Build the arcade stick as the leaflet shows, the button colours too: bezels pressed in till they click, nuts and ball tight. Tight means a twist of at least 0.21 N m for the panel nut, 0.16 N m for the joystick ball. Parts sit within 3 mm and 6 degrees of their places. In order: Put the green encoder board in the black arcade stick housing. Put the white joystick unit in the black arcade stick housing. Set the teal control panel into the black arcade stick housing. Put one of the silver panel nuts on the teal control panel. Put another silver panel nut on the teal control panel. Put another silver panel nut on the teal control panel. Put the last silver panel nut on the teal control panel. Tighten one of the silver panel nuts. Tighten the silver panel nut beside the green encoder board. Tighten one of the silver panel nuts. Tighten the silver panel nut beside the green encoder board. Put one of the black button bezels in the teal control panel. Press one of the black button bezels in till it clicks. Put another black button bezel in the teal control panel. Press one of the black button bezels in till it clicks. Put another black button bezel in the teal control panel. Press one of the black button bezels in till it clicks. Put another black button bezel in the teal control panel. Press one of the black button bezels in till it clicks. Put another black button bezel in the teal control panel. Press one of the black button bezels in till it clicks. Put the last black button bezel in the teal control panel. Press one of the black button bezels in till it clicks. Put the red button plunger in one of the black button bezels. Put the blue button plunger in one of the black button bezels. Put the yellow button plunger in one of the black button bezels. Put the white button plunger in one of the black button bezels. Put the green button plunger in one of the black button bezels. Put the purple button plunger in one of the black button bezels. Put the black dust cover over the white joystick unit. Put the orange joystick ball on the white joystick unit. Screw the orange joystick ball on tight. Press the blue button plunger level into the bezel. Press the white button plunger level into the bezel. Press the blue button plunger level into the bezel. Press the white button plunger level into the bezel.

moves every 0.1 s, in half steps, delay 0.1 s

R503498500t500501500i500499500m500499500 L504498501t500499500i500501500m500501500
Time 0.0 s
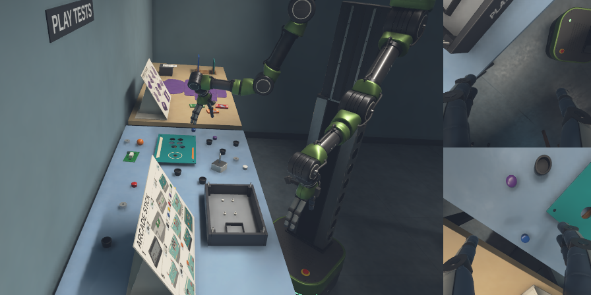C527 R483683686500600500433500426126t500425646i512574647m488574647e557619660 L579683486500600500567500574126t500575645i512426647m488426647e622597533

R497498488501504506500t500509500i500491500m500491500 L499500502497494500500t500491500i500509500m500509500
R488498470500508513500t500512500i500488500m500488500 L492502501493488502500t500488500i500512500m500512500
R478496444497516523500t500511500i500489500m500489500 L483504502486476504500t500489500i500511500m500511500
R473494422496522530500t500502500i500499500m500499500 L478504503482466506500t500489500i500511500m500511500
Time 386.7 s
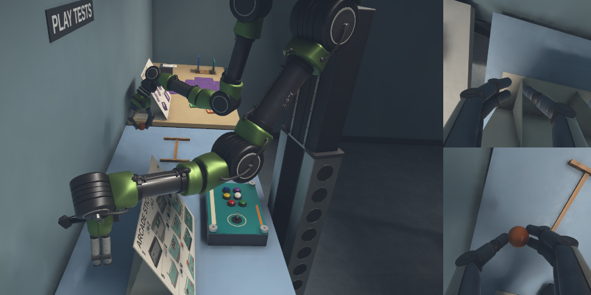C527 R418663601500600501584500554026t500479645i512523647m488521646e510616573 L437659403501600500477500597018t500518645i512483646m488483646e514601433

R579464381498468499500
R581468383498468499500
R582472384498470499500
R584474385498470499500
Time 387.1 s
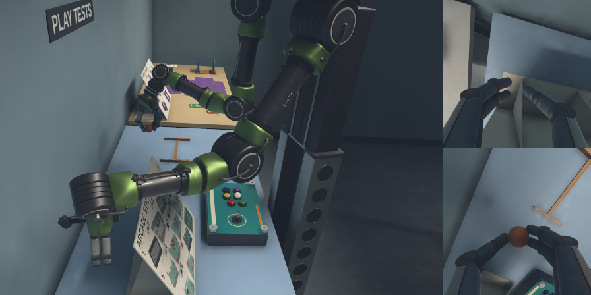C527 R430656582500600501573500568026t500479645i512523647m488521646e524617566 L437659403501600500477500597018t500518645i512483646m488483646e514601433

R585478386498470499500
R588480386497468500500
R588484386497468500500
R590486387497468500500
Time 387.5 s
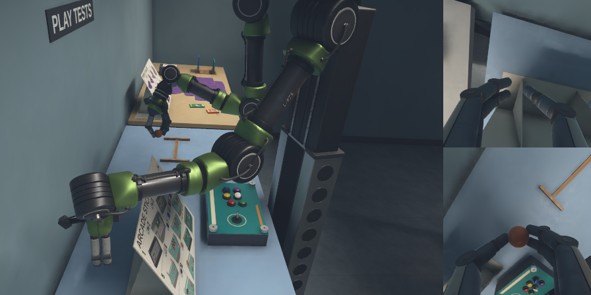C527 R445652561500600501559499581026t500479645i512523647m488521646e541615565 L437659403501600500477500597018t500518645i512483646m488483646e514601433

R590488387498470499500
R590492390498470499500
R592494391498470499500
R594498391498468499500
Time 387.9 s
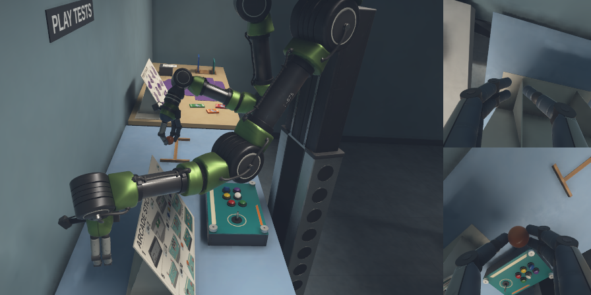C527 R460650543500600501544499590026t500479645i512523647m488521646e552612572 L437659403501600500477500597018t500518645i512483646m488483646e514601433

R596500392498468499500
R596502392496468499500
R598504394496470499500
R599506395496470499500
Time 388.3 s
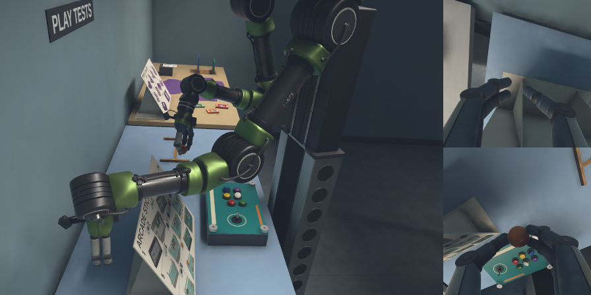C527 R473650527500600501529499596026t500479645i512523647m488521646e554610582 L437659403501600500477500597018t500518645i512483646m488483646e514601433

R599508395498470499500
R601512396498468499500
R602516397498468499500
R605522400498468499500
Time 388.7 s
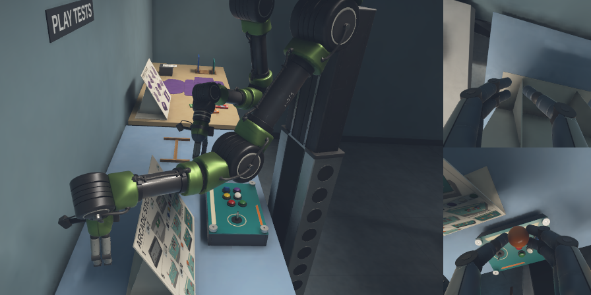C527 R490651508500600501510499599026t500479645i512523647m488521646e541611594 L437659403501600500477500597018t500518645i512483646m488483646e513601433

R609526402498470499500
R611534409498470499500
R613540416498470499500t500511497m500490497
R609548431498468499500
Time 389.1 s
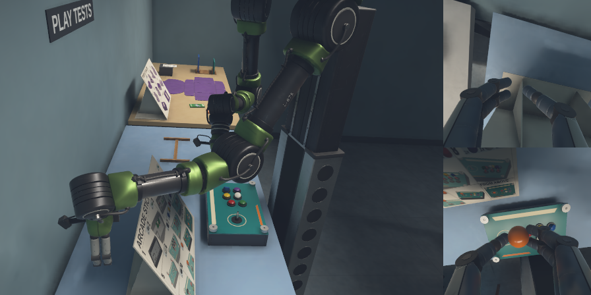C527 R508655493499600501493499600026t500479645i512523647m488521646e529613591 L437659403501600500477500597018t500518645i512483646m488483646e514601433

R601552447497468498500
R579550468497468498500
R560544486497470498500
R540534498498470499500
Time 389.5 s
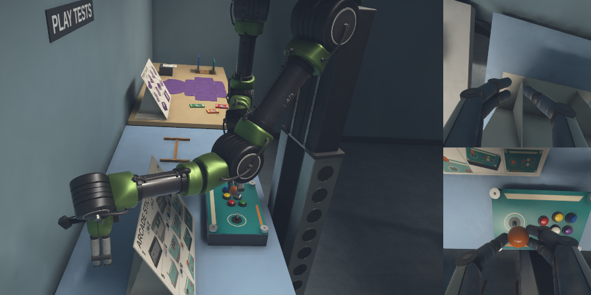C527 R523663484500600501475499597026t500479645i512522647m488521646e524615587 L437659403501600500477500597018t500518645i512483646m488483646e514601433

R525526504498472499500
R513516506498478499500
hold
hold
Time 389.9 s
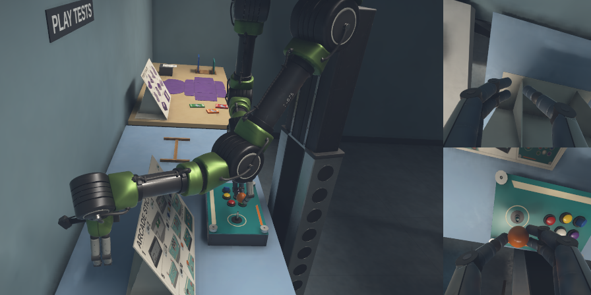C527 R527667485500600500461500592026t500479645i512522647m488521646e524614587 L437659403501600500477500597018t500518645i512483646m488483646e514601433

hold
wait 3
R502500504
hold
hold
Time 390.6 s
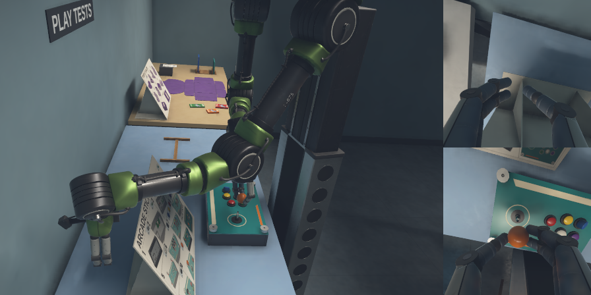C527 R527668485500600500460500592026t500479645i512522647m488521646e524614588 L437659403501600500477500597018t500518645i512483646m488483646e514601433

hold
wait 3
R494518498
R487536494
R487546494
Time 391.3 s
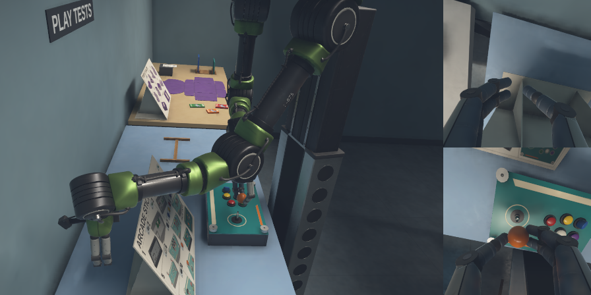C527 R526669485500600500460500592026t500479645i512522647m488521646e524615587 L437659403501600500477500597018t500518645i512483646m488483646e514601433

R492544497
R497534500
R500524503
R500516503
